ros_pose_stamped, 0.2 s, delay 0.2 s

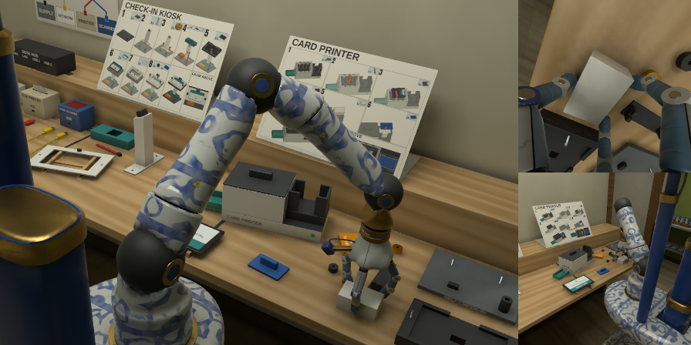R 406 -281 33, 0 -1 -100, 100 4 0, 73, tips 0 -48 147, 37 21 147, -38 22 146. Base. Camera -497 -477 817, 77 40 -50, 49 -87 7
pose: {position: {x: 0.4062, y: -0.2807, z: 0.0331}, orientation: {x: 0.694, y: 0.720, z: -0.004, w: 0.002}}
gripper: {position: 0.0733}
thumb: {thumb_x: 0.0000, thumb_y: -0.0476, thumb_z: 0.1465}
index: {index_x: 0.0365, index_y: 0.0213, index_z: 0.1469}
middle: {middle_x: -0.0380, middle_y: 0.0221, middle_z: 0.1464}
base: {forward: 0.0000, left: 0.0000, turn_left: 0.000}

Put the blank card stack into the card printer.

pose: {position: {x: 0.4059, y: -0.2809, z: 0.0334}, orientation: {x: 0.694, y: 0.720, z: -0.004, w: 0.002}}
gripper: {position: 0.0140}
thumb: {thumb_x: 0.0000, thumb_y: -0.0188, thumb_z: 0.1395}
index: {index_x: 0.0028, index_y: 0.0016, index_z: 0.1320}
middle: {middle_x: -0.0038, middle_y: 0.0023, middle_z: 0.1333}
